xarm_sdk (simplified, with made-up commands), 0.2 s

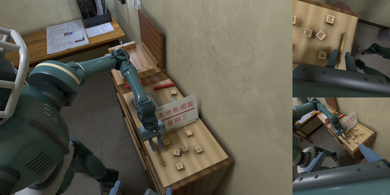R 429 -96 1230, -10 76 -64, 99 5 -10, 110. L 411 181 906, 20 -32 -93, -85 -53 -1, 26. Base. Camera 497 -215 1697, -18 65 -74, 98 17 -8
right.set_servo_cartesian([429.2, -96.1, 1230.2, -171.3, -49.5, 86.3])
right.set_gripper_position(850)
left.set_servo_cartesian([410.8, 180.9, 906.0, -179.7, -22.2, -58.0])
left.set_gripper_position(199)
base.move(0.0, 0.0, 0.0)

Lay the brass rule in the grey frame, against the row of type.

right.set_servo_cartesian([429.3, -96.2, 1230.1, -171.3, -49.5, 86.3])
left.set_servo_cartesian([411.2, 181.3, 905.7, -179.8, -22.3, -58.3])
base.move(0.1, -0.2, 0.0)
